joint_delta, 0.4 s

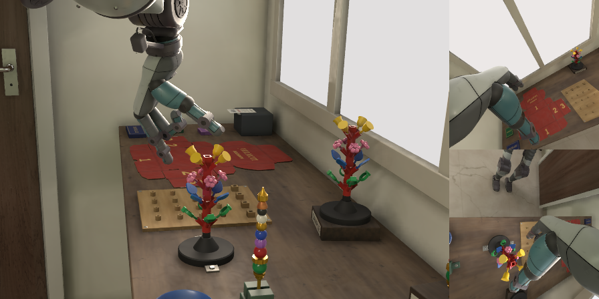R joints 121 53 -121 113 -88 52 96, 653 -227 200, 59 -18 -79, -53 65 -54, 80, tips 21 -10 153, 21 126 154, 8 54 93. L joints 90 52 -37 121 67 -110 51, 611 251 537, 0 0 -100, -100 0 0, 119, tips 22 14 152, 30 -130 154, 6 -130 154. Torso joints 528. Camera 481 -1182 463, 23 93 -27, 97 -24 2

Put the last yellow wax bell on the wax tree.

R502500501504499502503503t501496499i501503499m500500499
